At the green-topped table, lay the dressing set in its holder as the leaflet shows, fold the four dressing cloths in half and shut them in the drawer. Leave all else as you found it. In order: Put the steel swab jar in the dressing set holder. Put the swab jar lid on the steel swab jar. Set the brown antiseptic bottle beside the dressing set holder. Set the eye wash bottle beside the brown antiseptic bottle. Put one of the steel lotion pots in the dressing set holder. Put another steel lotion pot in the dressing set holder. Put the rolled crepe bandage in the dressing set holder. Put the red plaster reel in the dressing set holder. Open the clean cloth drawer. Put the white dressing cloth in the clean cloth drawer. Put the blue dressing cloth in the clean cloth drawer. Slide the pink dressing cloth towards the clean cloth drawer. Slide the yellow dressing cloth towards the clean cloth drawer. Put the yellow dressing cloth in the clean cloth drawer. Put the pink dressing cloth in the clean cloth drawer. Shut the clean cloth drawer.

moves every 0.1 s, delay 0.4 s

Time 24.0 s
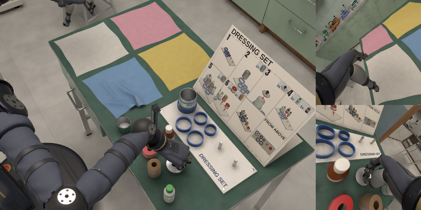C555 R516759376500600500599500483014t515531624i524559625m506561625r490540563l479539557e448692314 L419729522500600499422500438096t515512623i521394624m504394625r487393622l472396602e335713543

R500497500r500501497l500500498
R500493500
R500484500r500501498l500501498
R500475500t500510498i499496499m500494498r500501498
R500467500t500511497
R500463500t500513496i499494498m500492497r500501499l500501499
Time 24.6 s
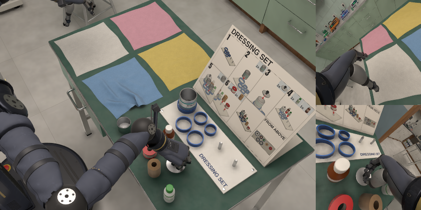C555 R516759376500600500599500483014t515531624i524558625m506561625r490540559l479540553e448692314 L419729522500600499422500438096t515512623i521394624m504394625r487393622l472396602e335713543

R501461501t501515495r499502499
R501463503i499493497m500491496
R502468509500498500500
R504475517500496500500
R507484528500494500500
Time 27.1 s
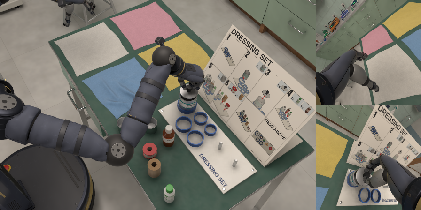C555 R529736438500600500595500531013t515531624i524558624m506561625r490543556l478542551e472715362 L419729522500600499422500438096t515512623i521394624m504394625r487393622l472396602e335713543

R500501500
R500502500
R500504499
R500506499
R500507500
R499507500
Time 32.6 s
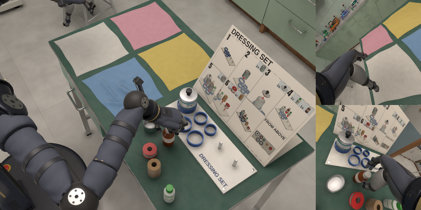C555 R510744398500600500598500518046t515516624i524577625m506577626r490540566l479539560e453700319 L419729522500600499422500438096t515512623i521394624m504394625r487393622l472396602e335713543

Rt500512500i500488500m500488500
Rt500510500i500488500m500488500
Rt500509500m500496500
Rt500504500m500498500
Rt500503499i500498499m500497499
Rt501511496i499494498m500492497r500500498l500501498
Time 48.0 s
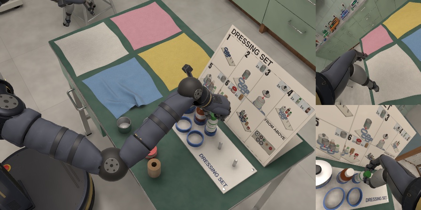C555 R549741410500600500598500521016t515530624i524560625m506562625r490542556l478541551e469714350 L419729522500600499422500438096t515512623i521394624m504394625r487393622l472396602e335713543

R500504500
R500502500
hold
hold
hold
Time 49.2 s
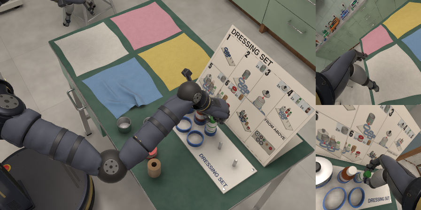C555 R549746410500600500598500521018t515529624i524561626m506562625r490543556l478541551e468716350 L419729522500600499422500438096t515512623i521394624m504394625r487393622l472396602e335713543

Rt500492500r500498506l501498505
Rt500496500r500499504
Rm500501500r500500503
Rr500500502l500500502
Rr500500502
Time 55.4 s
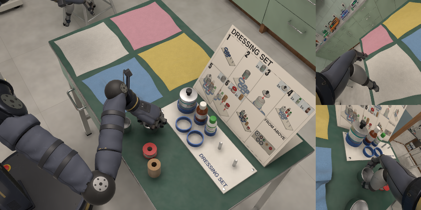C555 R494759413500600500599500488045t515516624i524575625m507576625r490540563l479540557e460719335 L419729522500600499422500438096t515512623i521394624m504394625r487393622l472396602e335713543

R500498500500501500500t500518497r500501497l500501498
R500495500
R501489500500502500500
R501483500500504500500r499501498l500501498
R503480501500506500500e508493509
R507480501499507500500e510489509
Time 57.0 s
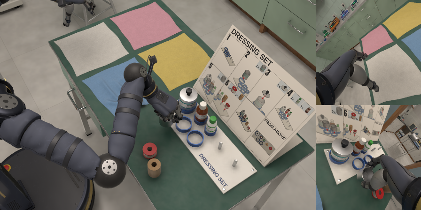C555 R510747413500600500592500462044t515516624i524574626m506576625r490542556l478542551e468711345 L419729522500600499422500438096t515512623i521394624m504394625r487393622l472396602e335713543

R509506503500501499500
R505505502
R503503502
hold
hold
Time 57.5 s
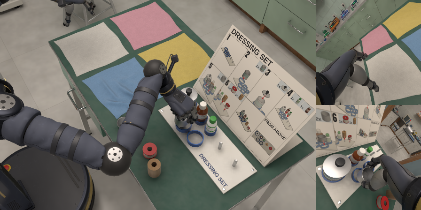C555 R523749415499600500587500451044t515516624i524574626m506576625r490542556l478542551e471709352 L419729522500600499422500438096t515512623i521394624m504394625r487393622l472396602e335713543

Rt499517497m501490497r500501500
hold
R499500500
R499502500
R500504500
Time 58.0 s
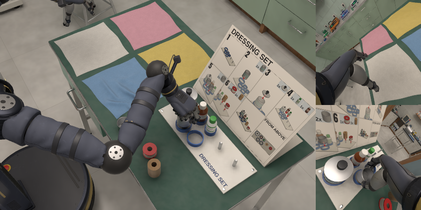C555 R525750416500600500587500450044t515516624i524574626m506576625r490542556l478542551e471710354 L419729522500600499422500438096t515512623i521394624m504394625r487393622l472396602e335713543

R500506499t502518497m499490497
R500508500
R500508500
R500508500
R500508500
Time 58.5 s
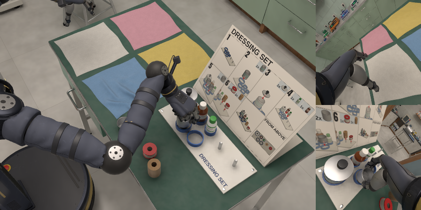C555 R525751415500600500587500450044t513516624i524574626m507576625r490543556l478542551e471710354 L419729522500600499422500438096t515512623i521394624m504394625r487393622l472396602e335713543

R500507500
R500505500
hold
R500501500
hold
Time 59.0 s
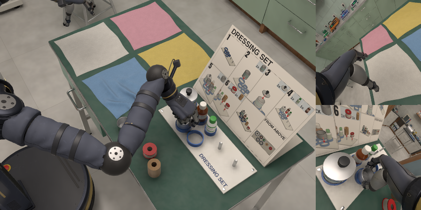C555 R525756415500600500587500450044t514516624i524574626m506576625r490543556l478542551e471711353 L419729522500600499422500438096t515512623i521394624m504394625r487393622l472396602e335713543

hold
Rt502513498i499494499m500492498
Rt501504500i500498500m500497500
Rt500499500i500501500m500501500
Rt499498500i500502500m500502500
Rt500497500i500504500m500504500
Rt500496500i500504500m500504500
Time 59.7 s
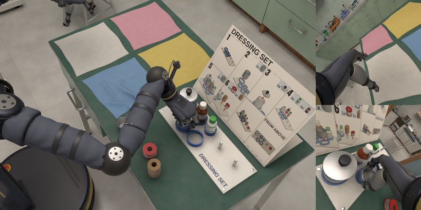C555 R525757415500600500587500450045t514515624i524574626m506576625r490543556l478542551e471712353 L419729522500600499422500438096t515512623i521394624m504394625r487393622l472396602e335713543

Rt501492500i500511500m500508500r500500503l500500503
Rt501495500i500509500r500499504l500499503
Rm500505500r500498507l501498506
Rr500499504l500499504
Rr500501504l500500503
Rt500501500r500500502l500500502
Rr500500502
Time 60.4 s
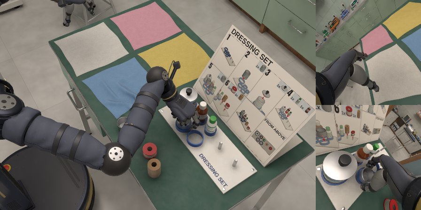C555 R525757415500600500587500450063t514507624i524585626m506584625r490542558l478541553e471712353 L419729522500600499422500438096t515512623i521394624m504394625r487393622l472396602e335713543

hold
Rr500499501l501500501
R499499500t500497500i500502500m500503500r500499501
R499496500
R500492500t500498500m500502500r500500501l500499501
R500485500
R498480499
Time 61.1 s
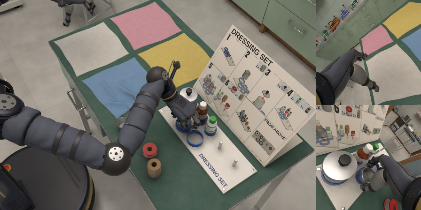C555 R525757415500600500587500450064t515507624i524587626m506586625r490541565l478540558e471712353 L419729522500600499422500438096t515512623i521394624m504394625r487393622l472396602e335713543

R492479499500498501500
R485481499500496501500
R474485498500492500500
R465491498500489500500
R459496498500488500500
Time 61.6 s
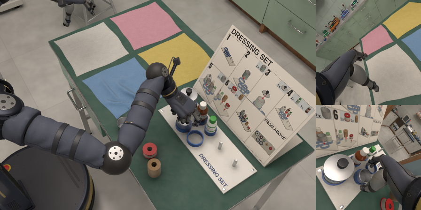C555 R524751415500600500587499450069t515505624i524588626m506589625r490540566l479539560e471710353 L419729522500600499422500438096t515512623i521394624m504394625r487393622l472396602e335713543

R456498499500486500500
R456499499500485501500
R456501500500484501500
R456501500500484501500
R456502500500484501500
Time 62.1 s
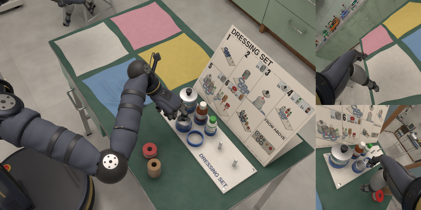C555 R509745414501600500593499464069t515505624i524588626m506589625r490540566l478539560e469707345 L419729522500600499422500438096t515512623i521394624m504394625r487393622l472396602e335713543

R458502500500484501500
R461504500500485501500
R468508500500488501500
R478512500500492500500
R488516500500495500500
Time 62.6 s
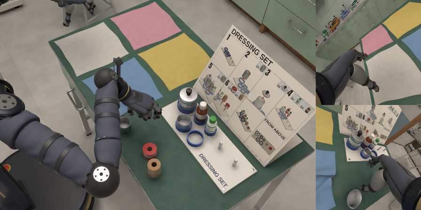C555 R485745414500600500600500493069t515505624i524588626m506589625r490540566l478539560e464705335 L419729522500600499422500438096t515512623i521394624m504394625r487393622l472396602e335713543

R494519500
R497520500500499501500
R499518500
R500513499
R499508499
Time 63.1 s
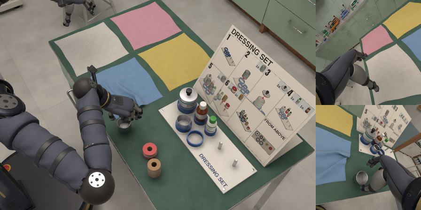C555 R470750413501600500599499513069t515505624i524588626m506589625r490540566l478539560e461705330 L419729522500600499422500438096t515512623i521394624m504394625r487393622l472396602e335713543

R500504500
hold
hold
hold
Rt500509500i500494500m500492500
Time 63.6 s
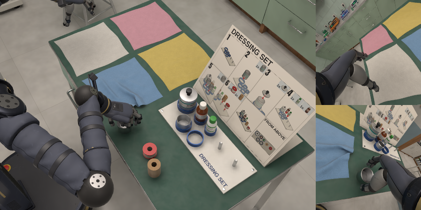C555 R469758413500600500599500514069t515505624i524588626m506589625r490540566l478539560e460707330 L419729522500600499422500438096t515512623i521394624m504394625r487393622l472396602e335713543

Rt500512500i500490500m500488500
Rt500512500i500490500m500488500
Rt500511500i500489500m500488500
Rt501500500i500500499m500499500
Rt501506499i499499499m500497498r500500498l500501498
R499500500t501514498i499496499m500494498r500500497l501500497
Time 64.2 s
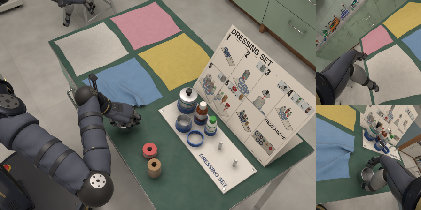C555 R469759413500600500599500514052t515513624i524581626m506580625r490540566l478539560e460707330 L419729522500600499422500438096t515512623i521394624m504394625r487393622l472396602e335713543

Rt501516497i499494499l501501497
Rt500517497i499491499m500490498r500500497l501501497
Ri499490499m500489498r500500497
Rl500500498
Rr500500497l500500498
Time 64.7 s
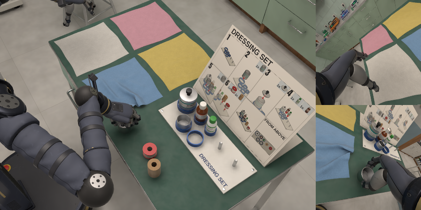C555 R469759413500600500599500514046t515517624i524578625m506578625r490540564l479539558e461707330 L419729522500600499422500438096t515512623i521394624m504394625r487393622l472396602e335713543

hold
R500498500t501517497i499492499r500501497l500501498
R500494500
R500488500r500501498l500501498
R501481500500501500500
R503476499500502500500
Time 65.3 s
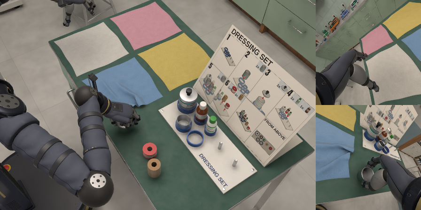C555 R469759413500600500599500514045t515517624i524576625m507577626r490540560l479540554e461707330 L419729522500600499422500438096t515512623i521394624m504394625r487393622l472396602e335713543

R507476498500503500500t500517497r500501499l500501499
R514481496500504500500
R524487494500505500500
R532493492500506500500r499501499
R537497491500506500500
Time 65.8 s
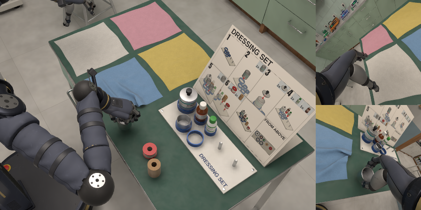C555 R470751413500600500599500512045t515517624i524577625m507577626r490541557l478541552e461705330 L419729522500600499422500438096t515512623i521394624m504394625r487393622l472396602e335713543

R539498490500506500500
R539498490500506499500
R539499490500507499500
R540499491500507499500
R540499491500506499500
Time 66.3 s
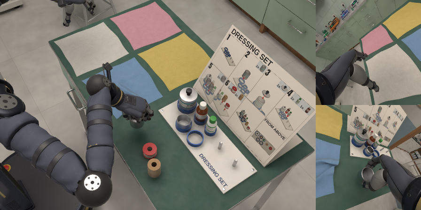C555 R484745410499600500600501503045t515517624i524577625m507577626r490543556l478542551e460702328 L419729522500600499422500438096t515512623i521394624m504394625r487393622l472396602e335713543

R539499490500506500500
R539499490500507500500
R539499490500507499500
R537500491500506499500
R535500492500505499500
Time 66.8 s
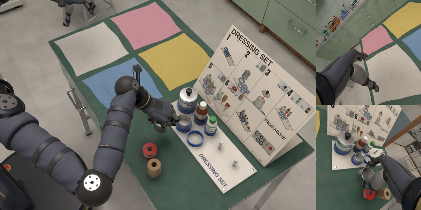C555 R506744405500600500600500491045t515517624i524577625m507577626r490543556l478542551e461702329 L419729522500600499422500438096t515512623i521394624m504394625r487393622l472396602e335713543

R529503495500504499500
R521507497500503499500
R513510500500502499500
R508511501
R505510502
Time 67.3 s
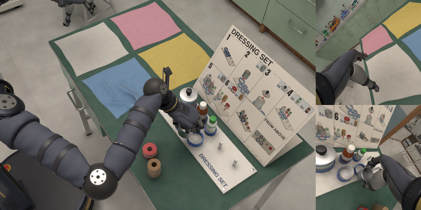C555 R527744400499600500598501479045t515517624i524577625m507577626r490543556l478542551e464703334 L419729522500600499422500438096t515512623i521394624m504394625r487393622l472396602e335713543

R503507501
R501503501
R500501501
hold
hold
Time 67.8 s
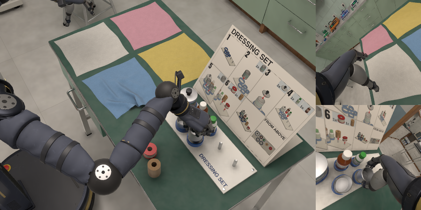C555 R534749400500600500597500476045t515517624i524577625m507577626r490543556l478542551e466706338 L419729522500600499422500438096t515512623i521394624m504394625r487393622l472396602e335713543

hold
R500501500
R500503500
R499505500
R499507500
R500508500
R500508500
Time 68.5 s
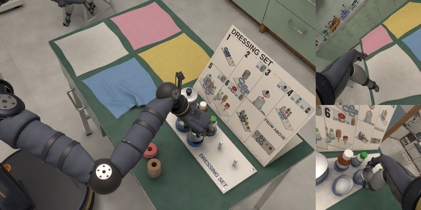C555 R535750400500600500597500476045t515517624i524577625m507577626r490543556l478542551e466706338 L419729522500600499422500438096t515512623i521394624m504394625r487393622l472396602e335713543

R499508500
R499508500
R500506500
R500504500
hold
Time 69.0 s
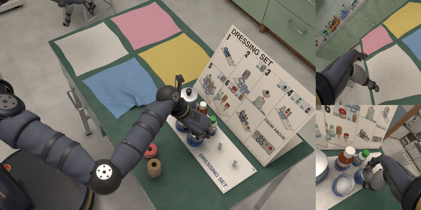C555 R534754400500600500597500476045t515517624i524577625m507577626r490543556l478542551e465707338 L419729522500600499422500438096t515512623i521394624m504394625r487393622l472396602e335713543

hold
Rt500513498i500494499m499492498
Rt500504500i500498500m500497500
Rt500499500i500501500m500501500
Rt500498500i500502500m501502500
Rt500497500i500504500m500504500
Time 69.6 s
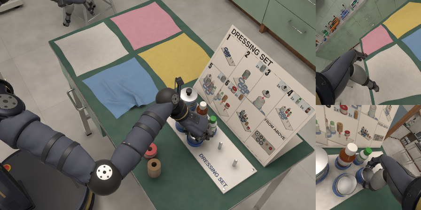C555 R534757400500600500597500476047t514515624i524577625m506578626r490543556l478542551e465708338 L419729522500600499422500438096t515512623i521394624m504394625r487393622l472396602e335713543

Rt500496500i500504500m500504500
Rt500492500i500508500m500508500r500498504l501498503
Rr500499504l501497504
Rt500496500r500498507l500498504
Rl501498503
Rr500500504l501498503
Rt501500500r500500502l501499503
Rr500500502
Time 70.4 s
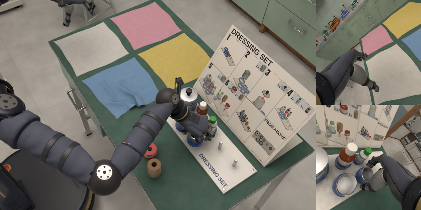C555 R534757400500600500597500476064t514507624i524586625m507586626r490541559l479540554e465708338 L419729522500600499422500438096t515512623i521394624m504394625r487393622l472396602e335713543

Rr500500502
Rl500501501
hold
R500497500
R500492500l500500501
R499485499
R499480499
R497477498
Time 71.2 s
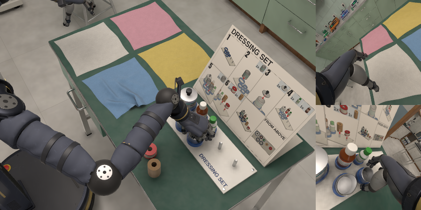C555 R534757400500600500597500476065t515507624i524587625m507587626r490541566l479539559e465708338 L419729522500600499422500438096t515512623i521394624m504394625r487393622l472396602e335713543

R494477495500499501500
R486480488500498500500
R478485482500496500500
R472489475500495500500
R469492473500495500500
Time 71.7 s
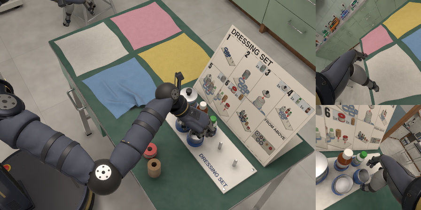C555 R534749400500600500597500476065t515507624i524587625m507587626r490541566l478539560e465706337 L419729522500600499422500438096t515512623i521394624m504394625r487393622l472396602e335713543

R467495472500495501500
R466497472500494501500
R466499472500494501500
R466500473500495501500
R468502475500495500500e464476478
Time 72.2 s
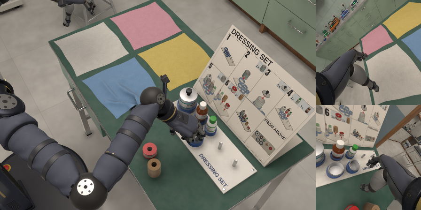C555 R522741389501600500599499483065t515507624i524587625m507587626r490541566l478539560e457698323 L419729522500600499422500438096t515512623i521394624m504394625r487393622l472396602e335713543

R472505478500495500500
R481510485
R489515491500498501500
R496518496
R499520498
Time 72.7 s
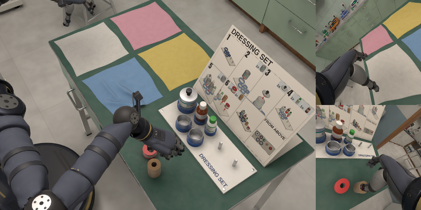C555 R504741374501600500600499493065t515507624i524587625m507587626r490541566l478539560e438683306 L419729522500600499422500438096t515512623i521394624m504394625r487393622l472396602e335713543

R499520499
R499518500
R499513500
R500508500
hold
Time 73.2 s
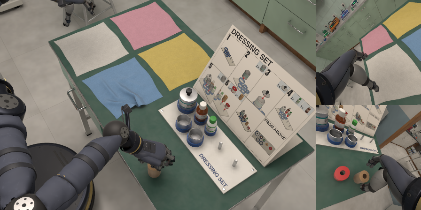C555 R498749369500600500600500497065t515507624i524587625m507587626r490541566l478539560e432679303 L419729522500600499422500438096t515512623i521394624m504394625r487393622l472396602e335713543

R500501500
hold
hold
Rt500508500i500491500m500491500
Rt500512500i500488500m500488500
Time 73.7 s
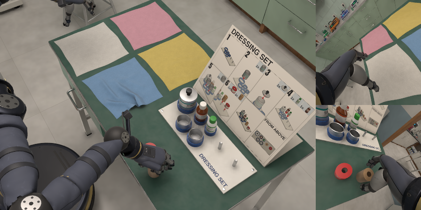C555 R498755369500600500600500497065t515507624i524587625m507587626r490541566l478539560e433680304 L419729522500600499422500438096t515512623i521394624m504394625r487393622l472396602e335713543

Rt500512500i500488500m500488499
Rt500510500i500488500m500487499
Rt500510500i500488500m500488500
Rt500497500i500495500m500499500
Rt500502499i499499499m500499499
Rt500510498i499498499m499497498r500500498l501500498
